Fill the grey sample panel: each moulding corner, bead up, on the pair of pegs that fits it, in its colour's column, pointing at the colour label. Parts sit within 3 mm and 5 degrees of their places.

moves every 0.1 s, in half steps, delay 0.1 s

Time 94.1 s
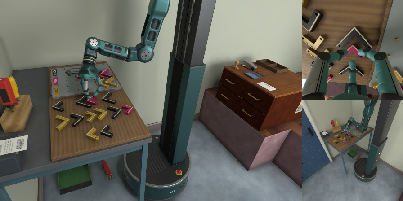C533 R430637472499599489510511599031t500476652i521512652m480512652e496592511

R500512500
R500508500
R500504500
R500502500
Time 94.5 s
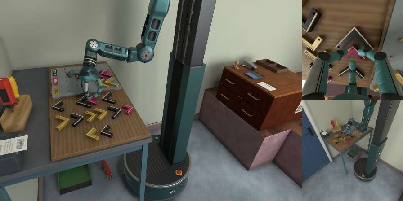C533 R430640472499599489510511599031t500476652i521512652m480512652e497592511

hold
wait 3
R500498500e500508500
Re498516499
Re496522498
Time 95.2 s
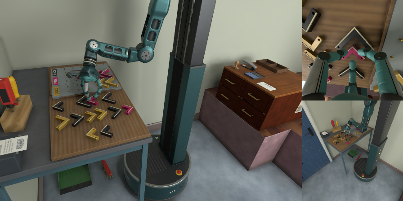C533 R430640472499599489510511599031t500476652i521512652m480512652e496594511

Re494526499
Re494532499
Re492536499
Re490538498
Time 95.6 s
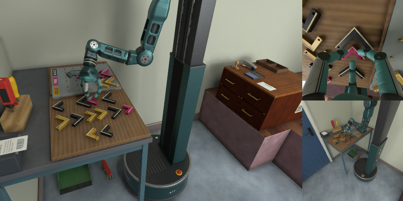C533 R430640472499599489510511599031t500476652i521512652m480512652e495600511

Re488538497
Re486538496
Re486534496
Re488530497
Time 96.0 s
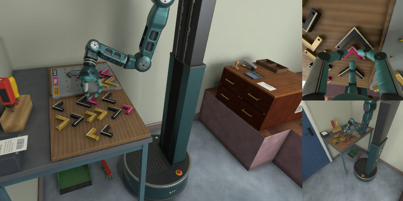C533 R430640472498599489510511599031t500476652i521512652m480512652e493608510

Re488526497
R500502500e490522498
Re494514499
hold
